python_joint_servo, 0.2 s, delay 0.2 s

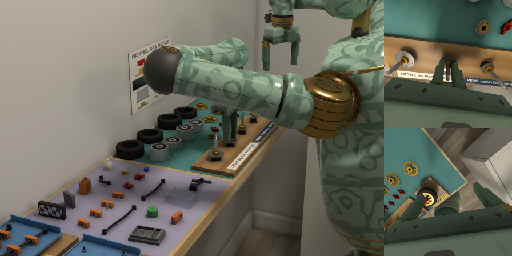R joints 138 61 -108 109 -111 118 -155, 483 -313 131, 0 0 -100, -32 -95 0, 110. L joints 121 33 -99 125 131 -99 125, 411 101 41, -1 0 -100, 8 -100 0, 17. Torso joints 196. Camera -271 1196 558, 55 -75 -36, -81 -59 -1
right.servo_j([2.411, 1.066, -1.878, 1.904, -1.945, 2.060, -2.701])
right.gripper.move(0.110)
left.servo_j([2.106, 0.575, -1.728, 2.174, 2.288, -1.728, 2.180])
left.gripper.move(0.017)
torso.move(0.196)

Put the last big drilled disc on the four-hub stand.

left.servo_j([2.104, 0.575, -1.728, 2.171, 2.287, -1.728, 2.178])
left.gripper.move(0.032)
